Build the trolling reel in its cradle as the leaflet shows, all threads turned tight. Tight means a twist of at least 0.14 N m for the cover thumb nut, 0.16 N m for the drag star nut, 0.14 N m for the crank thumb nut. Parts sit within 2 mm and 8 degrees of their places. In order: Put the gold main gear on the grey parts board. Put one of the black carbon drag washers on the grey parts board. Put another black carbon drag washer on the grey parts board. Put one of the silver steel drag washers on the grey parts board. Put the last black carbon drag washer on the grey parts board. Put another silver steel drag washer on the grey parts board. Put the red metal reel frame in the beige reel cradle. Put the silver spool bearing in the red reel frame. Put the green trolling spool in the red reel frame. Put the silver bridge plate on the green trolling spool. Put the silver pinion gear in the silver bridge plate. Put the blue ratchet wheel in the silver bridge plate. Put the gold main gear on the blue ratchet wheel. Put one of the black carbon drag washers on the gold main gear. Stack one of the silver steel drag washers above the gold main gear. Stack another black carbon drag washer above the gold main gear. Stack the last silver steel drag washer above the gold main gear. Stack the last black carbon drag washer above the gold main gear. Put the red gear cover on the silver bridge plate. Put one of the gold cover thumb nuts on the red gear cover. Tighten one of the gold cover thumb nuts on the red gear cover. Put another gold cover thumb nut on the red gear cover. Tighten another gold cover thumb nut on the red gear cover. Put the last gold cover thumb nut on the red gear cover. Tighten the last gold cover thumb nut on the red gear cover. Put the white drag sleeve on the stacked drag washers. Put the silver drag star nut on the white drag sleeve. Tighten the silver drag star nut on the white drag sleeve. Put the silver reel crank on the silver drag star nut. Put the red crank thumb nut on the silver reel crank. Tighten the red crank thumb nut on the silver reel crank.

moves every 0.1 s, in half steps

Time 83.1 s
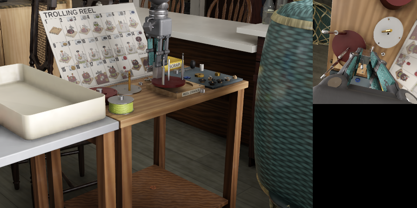C519 R503586635499600500433500574024e612498678

R535510547
R523504530
R510500513
hold
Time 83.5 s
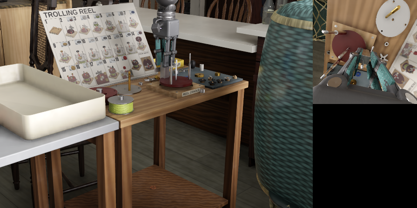C519 R509588643500600500433500574024e619500681

hold
hold
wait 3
R500498500
R503498502498502499500
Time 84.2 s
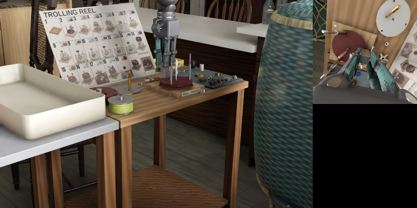C519 R509588643500600500433500574024e619500681

R503500502
R502504501
R500508500
R500508500
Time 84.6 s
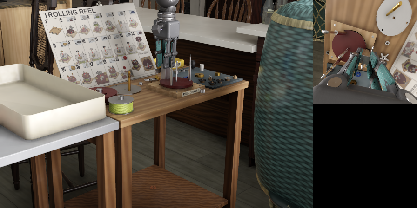C519 R509589643500600500433500575024e619501682

R501508498
R500508497
R500498500
R500496500
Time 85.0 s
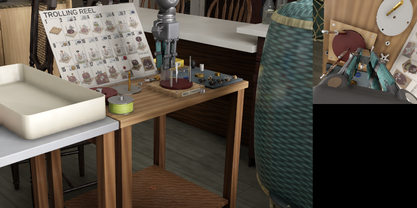C519 R509590643500600501433500575024e619501681

hold
hold
hold
hold
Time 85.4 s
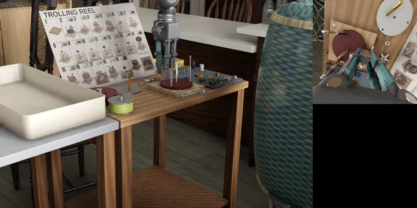C519 R509590643500600500433500575024e619501681

R501492498
R500488497
hold
hold
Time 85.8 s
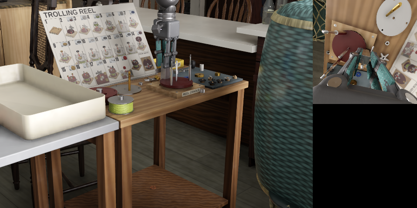C519 R509589643500600500433500575024e619500681

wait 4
R500498500
R500500500
R500502500
R500504500
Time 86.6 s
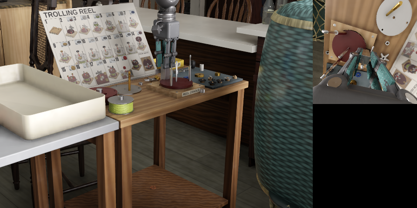C519 R509590643500600500433500575024e619501681

R500506500
R500506497
R500510497
R500498500
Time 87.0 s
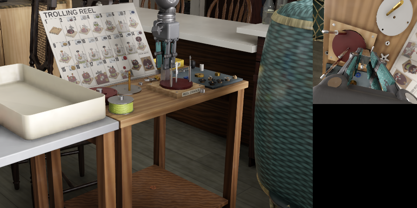C519 R509590643500600501433500575024e618500681

hold
hold
hold
hold
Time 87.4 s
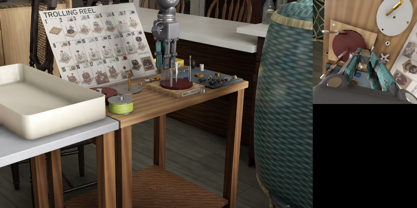C519 R509590643500600500433500575024e619500681

hold
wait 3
R500500497
hold
hold
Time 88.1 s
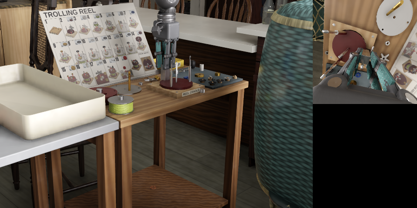C519 R509590643500600501433500575024e619500681

R500500500
hold
R500500497
hold
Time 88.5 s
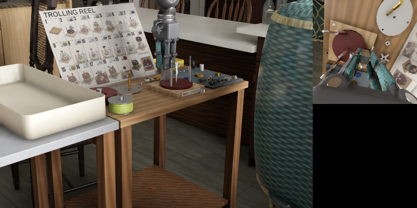C519 R509590643500600500433500575024e619500681

R498500499
R499498502
hold
R500500503
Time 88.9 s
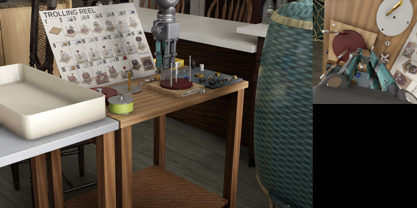C519 R509590643500600500433500575024e619500681

R503500502
R503500500
R504500498
hold
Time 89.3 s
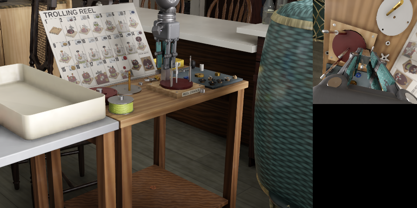C519 R509590643500600500434500575024e619500681

hold
R500498497
hold
R498500496
hold
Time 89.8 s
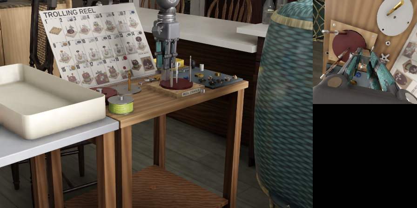C519 R509590643500600500433500575024e619500681

R496500499
R494500501
R494500501
R498500503
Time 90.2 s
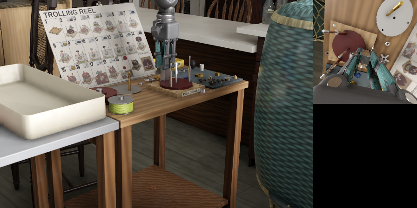C519 R509590643501600500433501574024e618500681

hold
R499498504
R498498506
R500498507
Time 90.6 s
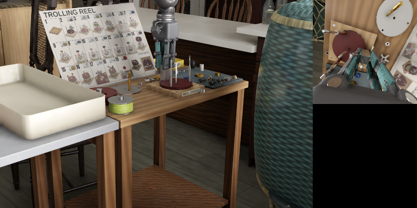C519 R509590643501600499433502574024e618501681

R501500506
R503500502504498501500
R503500500
R501498498
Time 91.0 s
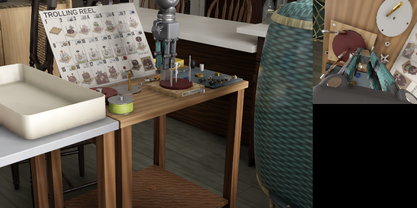C519 R509590643499600499433500574024e619500681

R501500498
R500500497
R500498497498500499500
R500498500
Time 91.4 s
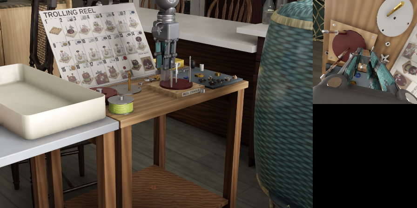C519 R509590643500600500433500574024e618500681

R502498501
R500500500
R500500500
R500500500
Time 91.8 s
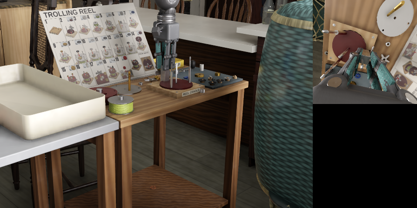C519 R509591643500600499433500574024e619500681

R501500498
R501500498500500500500
hold
R498500499
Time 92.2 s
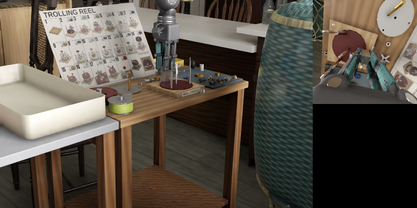C519 R509591643500600500433500574024e619500681

hold
R500500500
R501502498
R501502498500500500500
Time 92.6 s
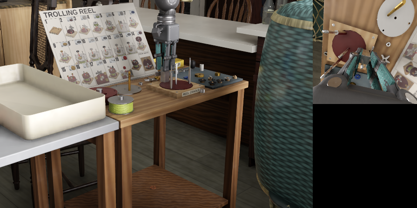C519 R509592643500600499433501574024e618501681

hold
R500502500497500500500
hold
R500500500
R500500497498500499500
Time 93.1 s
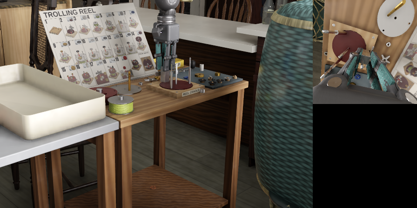C519 R509592643500600498433501574024e619501681

hold
hold
R500498500
hold
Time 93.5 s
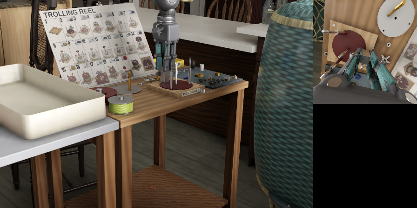C519 R509592643500600498433501574024e619501681

hold
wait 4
R500500497500500500510
R500500497500500500507
hold
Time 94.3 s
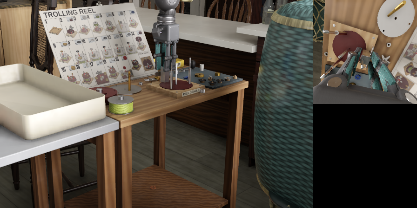C519 R509592643500600498433501574033e618501681

R500500500500500500500
hold
hold
R500478500
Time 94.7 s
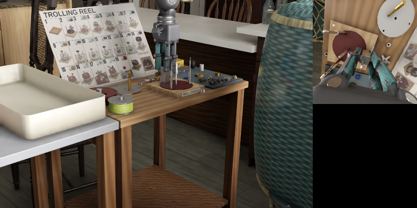C519 R509592643500600498433501574031e619501681

R500456500
R500436497e513480490
R496428499500500500509e511480488
R479436504500496500500e495480486
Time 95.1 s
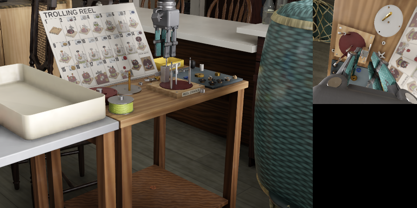C519 R508578643499600498432501574034e621497679

R458458508501492498500e468488489
R435502513503488500500e440504492
R421546518503486500500e421522498
R429580517503488500500e424536505
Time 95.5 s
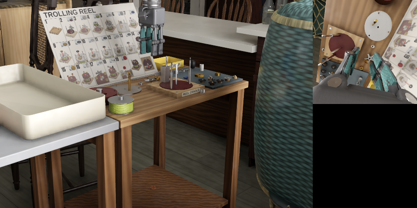C519 R494581646500600499426501567040e610497678

R447596513502492501500e437542507
R467592507502494501500e453540509
R479578504502496501500e466534509
R486556502
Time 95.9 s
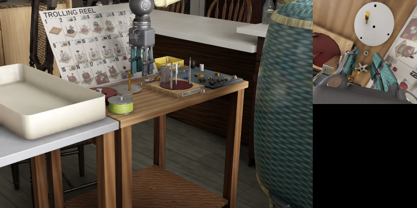C519 R488599648501600500424500565040e599505679

R492536501502498501500
R497516500
hold
hold
R501500498
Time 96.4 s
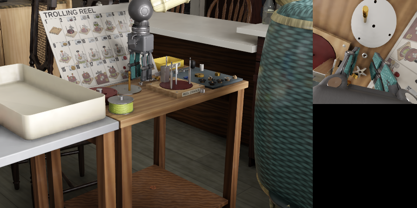C519 R487602648500600501423500564040e597507679

hold
hold
hold
R498514499499500502485
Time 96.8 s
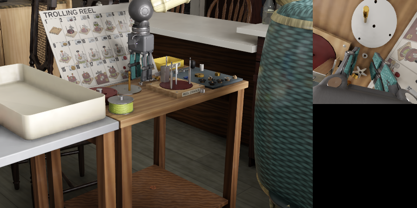C519 R487602648500600501423500564039e597507679

R498528499
R500528500
R501514498
R500504497
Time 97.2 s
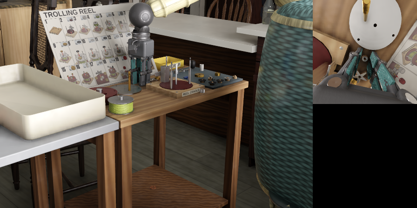C519 R487607648499600500423499564025e596509680

hold
R500502500500500500481
hold
hold
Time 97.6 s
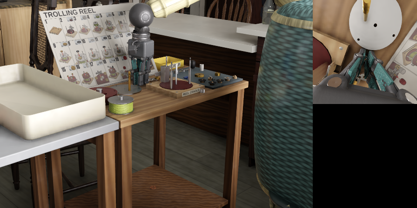C519 R487607648499600500423499564010e596509680

hold
hold
hold
R500490500
R500480500e506496499
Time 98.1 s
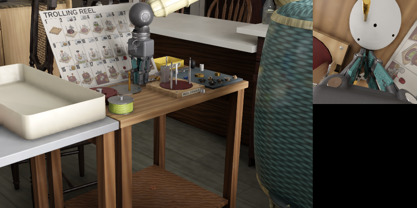C519 R487606648499600500423499564009e596509680

R502458497e510488497
R506436495e518476493
R517410491e531462489
R532398484e544458488
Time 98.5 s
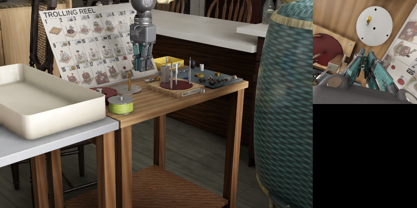C519 R490591646499600500423499564009e601504679

R551400476e557456491
R569416465e566460493
R586444457e575470497
R594474453e576482503
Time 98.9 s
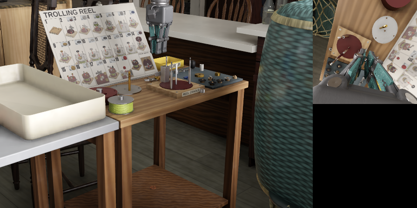C519 R505575639499600501423498564009e615495677

R584506459e561496506
R565528467e541506509
R543534477
R524526488
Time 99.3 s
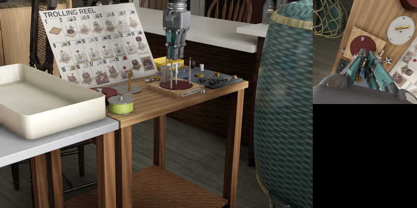C519 R517580633499600500423499564009e625495679

R512514494
hold
hold
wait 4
R500502500
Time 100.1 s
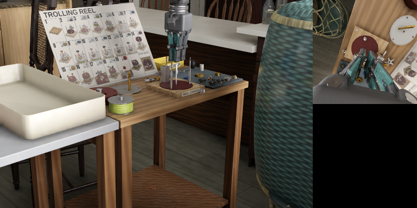C519 R518581632499600500423499564009e626496679

R499504502
R499506502
R499506502
R498508499
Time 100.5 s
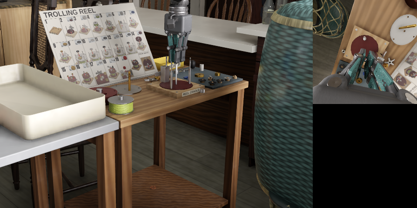C519 R518583633499600500423499564009e626496679

R500508497
R500510500
R500508500
R500506500
